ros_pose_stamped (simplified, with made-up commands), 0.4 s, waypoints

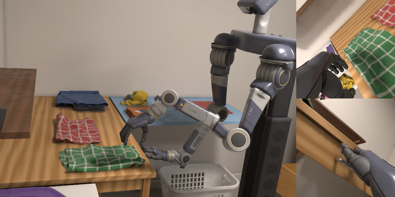R 470 -170 718, 85 1 -52, 52 1 85, 0, tips 64 95 80, 23 80 105, 5 84 111, -13 79 106, -32 69 91. L 597 94 953, 7 -1 -100, -98 17 -7, 51, tips 14 -14 124, 21 -79 125, 4 -80 125, -12 -80 121, -28 -82 110. Base. Camera 930 1308 1493, -29 -92 -27, -96 27 9
right_pose: {position: {x: 0.4698, y: -0.1699, z: 0.7177}, orientation: {x: 0.614, y: 0.621, z: 0.346, w: 0.343}}
right_gripper: {position: 0.0000}
right_thumb: {thumb_x: 0.0642, thumb_y: 0.0955, thumb_z: 0.0796}
right_index: {index_x: 0.0231, index_y: 0.0801, index_z: 0.1048}
right_middle: {middle_x: 0.0046, middle_y: 0.0844, middle_z: 0.1111}
right_ring: {ring_x: -0.0135, ring_y: 0.0787, ring_z: 0.1060}
right_little: {little_x: -0.0319, little_y: 0.0689, little_z: 0.0907}
left_pose: {position: {x: 0.5966, y: 0.0936, z: 0.9532}, orientation: {x: -0.645, y: 0.763, z: -0.028, w: 0.024}}
left_gripper: {position: 0.0506}
left_thumb: {thumb_x: 0.0145, thumb_y: -0.0139, thumb_z: 0.1243}
left_index: {index_x: 0.0212, index_y: -0.0795, index_z: 0.1253}
left_middle: {middle_x: 0.0041, middle_y: -0.0796, middle_z: 0.1252}
left_ring: {ring_x: -0.0123, ring_y: -0.0799, ring_z: 0.1211}
left_little: {little_x: -0.0278, little_y: -0.0817, little_z: 0.1095}
base: {forward: 0.0000, left: 0.0000, turn_left: 0.000}

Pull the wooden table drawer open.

right_pose: {position: {x: 0.4715, y: -0.1691, z: 0.7049}, orientation: {x: 0.615, y: 0.622, z: 0.345, w: 0.341}}
right_thumb: {thumb_x: 0.0647, thumb_y: 0.0961, thumb_z: 0.0795}
right_index: {index_x: 0.0232, index_y: 0.0800, index_z: 0.1047}
right_middle: {middle_x: 0.0046, middle_y: 0.0843, middle_z: 0.1111}
right_ring: {ring_x: -0.0135, ring_y: 0.0786, ring_z: 0.1059}
right_little: {little_x: -0.0313, little_y: 0.0684, little_z: 0.0915}
left_gripper: {position: 0.0507}
left_thumb: {thumb_x: 0.0146, thumb_y: -0.0140, thumb_z: 0.1243}
left_index: {index_x: 0.0211, index_y: -0.0795, index_z: 0.1248}
left_middle: {middle_x: 0.0041, middle_y: -0.0797, middle_z: 0.1252}
left_ring: {ring_x: -0.0123, ring_y: -0.0800, ring_z: 0.1211}
left_little: {little_x: -0.0277, little_y: -0.0817, little_z: 0.1095}
base: {forward: 0.0001, left: -0.0002, turn_left: 0.000}
